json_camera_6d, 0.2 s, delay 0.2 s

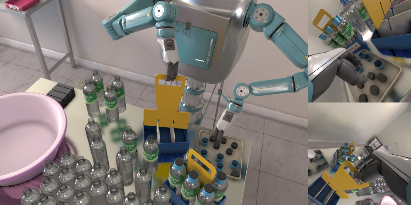R 59 -94 966, -2 76 65, 9 65 -75, 0, tips 16 39 124, 22 54 125, 4 51 124. L 284 147 1165, -2 71 70, 52 -59 61, 34, tips 15 -22 124, 21 -71 125, 4 -72 125. Base. Camera 1003, 2 -71 -71
{"right": {"position": [0.059, -0.094, 0.966], "rotation": [0.996, -0.042, 0.078, 0.087, 0.653, -0.752], "gripper": 0.000, "thumb": [0.016, 0.039, 0.124], "index": [0.022, 0.054, 0.125], "middle": [0.004, 0.051, 0.124]}, "left": {"position": [0.284, 0.147, 1.165], "rotation": [-0.853, -0.380, 0.358, 0.522, -0.593, 0.613], "gripper": 0.034, "thumb": [0.015, -0.022, 0.124], "index": [0.021, -0.071, 0.125], "middle": [0.004, -0.072, 0.125]}, "base": [0.000, 0.000, 0.000]}

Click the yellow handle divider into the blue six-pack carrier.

{"right": {"position": [0.061, -0.091, 0.978], "rotation": [0.975, -0.139, 0.175, 0.223, 0.641, -0.735], "gripper": 0.000, "thumb": [0.014, 0.049, 0.121], "index": [0.021, 0.048, 0.123], "middle": [0.005, 0.045, 0.122]}, "left": {"position": [0.284, 0.146, 1.165], "rotation": [-0.853, -0.380, 0.358, 0.522, -0.593, 0.613], "gripper": 0.034, "thumb": [0.015, -0.022, 0.124], "index": [0.021, -0.071, 0.125], "middle": [0.004, -0.072, 0.125]}, "base": [0.000, 0.000, 0.000]}
